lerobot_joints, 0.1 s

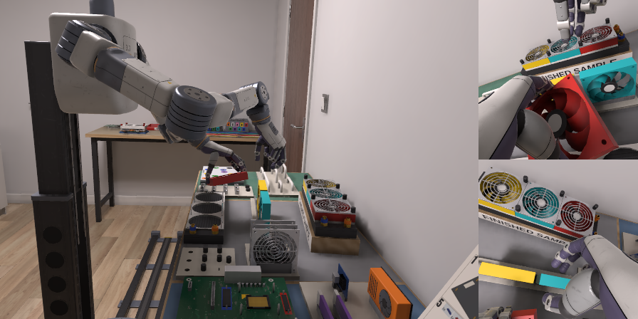R joints 62 27 -72 96 49 -83 86, 562 -40 1039, -23 31 -92, 91 -27 -32, 40, tips 15 19 124, 24 74 125, 7 75 125, -10 40 66, -21 39 59. L joints 24 24 -69 119 -14 -87 90, 438 13 964, 21 -21 -95, -96 -24 -16, 96, tips 15 20 119, 21 -111 121, 4 -110 123, -12 -110 120, -28 -101 104. Torso joints 860. Base. Camera 419 -1158 1299, 5 97 -22, 100 -4 3
{"right_j1.pos": 61.9, "right_j2.pos": 27.1, "right_j3.pos": -71.6, "right_j4.pos": 96.0, "right_j5.pos": 49.2, "right_j6.pos": -82.6, "right_j7.pos": 86.3, "right_grip.pos": 42, "right_thumb_x.pos": 15.2, "right_thumb_y.pos": 19.3, "right_thumb_z.pos": 124.3, "right_index_x.pos": 23.8, "right_index_y.pos": 74.4, "right_index_z.pos": 125.4, "right_middle_x.pos": 6.5, "right_middle_y.pos": 74.8, "right_middle_z.pos": 125.2, "right_ring_x.pos": -9.9, "right_ring_y.pos": 40.0, "right_ring_z.pos": 65.8, "right_little_x.pos": -21.0, "right_little_y.pos": 38.7, "right_little_z.pos": 59.3, "left_j1.pos": 24.3, "left_j2.pos": 24.3, "left_j3.pos": -69.4, "left_j4.pos": 119.2, "left_j5.pos": -13.7, "left_j6.pos": -87.2, "left_j7.pos": 89.8, "left_grip.pos": 100, "left_thumb_x.pos": 14.8, "left_thumb_y.pos": 20.2, "left_thumb_z.pos": 118.7, "left_index_x.pos": 21.0, "left_index_y.pos": -111.1, "left_index_z.pos": 120.6, "left_middle_x.pos": 4.1, "left_middle_y.pos": -110.0, "left_middle_z.pos": 123.3, "left_ring_x.pos": -12.4, "left_ring_y.pos": -110.1, "left_ring_z.pos": 120.1, "left_little_x.pos": -27.5, "left_little_y.pos": -101.1, "left_little_z.pos": 104.0, "t1.pos": 859.9, "forward.pos": 0.0, "left.pos": 0.0, "turn_left.pos": 0.0}

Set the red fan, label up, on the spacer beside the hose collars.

{"right_j1.pos": 61.9, "right_j2.pos": 30.7, "right_j3.pos": -74.9, "right_j4.pos": 100.1, "right_j5.pos": 43.4, "right_j6.pos": -81.1, "right_j7.pos": 82.9, "right_grip.pos": 42, "right_thumb_x.pos": 15.2, "right_thumb_y.pos": 19.7, "right_thumb_z.pos": 124.3, "right_index_x.pos": 23.8, "right_index_y.pos": 75.0, "right_index_z.pos": 125.5, "right_middle_x.pos": 6.5, "right_middle_y.pos": 75.0, "right_middle_z.pos": 125.3, "right_ring_x.pos": -9.9, "right_ring_y.pos": 40.1, "right_ring_z.pos": 65.4, "right_little_x.pos": -20.6, "right_little_y.pos": 38.7, "right_little_z.pos": 59.3, "left_j1.pos": 25.9, "left_j2.pos": 18.4, "left_j3.pos": -73.5, "left_j4.pos": 116.5, "left_j5.pos": -11.3, "left_j6.pos": -92.4, "left_j7.pos": 83.6, "left_grip.pos": 100, "left_thumb_x.pos": 12.1, "left_thumb_y.pos": 10.4, "left_thumb_z.pos": 121.1, "left_index_x.pos": 21.0, "left_index_y.pos": -96.3, "left_index_z.pos": 125.2, "left_middle_x.pos": 4.7, "left_middle_y.pos": -101.7, "left_middle_z.pos": 124.9, "left_ring_x.pos": -11.7, "left_ring_y.pos": -104.9, "left_ring_z.pos": 121.7, "left_little_x.pos": -28.1, "left_little_y.pos": -103.8, "left_little_z.pos": 102.2, "t1.pos": 860.7, "forward.pos": 0.0, "left.pos": 0.1, "turn_left.pos": 0.0}
